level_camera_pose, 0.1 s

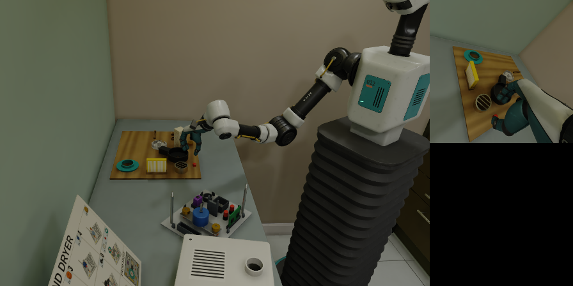R -44 655 1126, -2 100 0, -75 -1 66, 38, tips 15 20 124, 24 73 125, 6 73 125, -10 40 66, -21 40 59. Base. Camera 761, 4 48 88, 100 -8 0
R489664532498600500425499566038t500500500i500500500m500500500r500500500l500500500 B500500500

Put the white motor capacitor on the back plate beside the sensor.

R486661546499600500428499569038l500499501
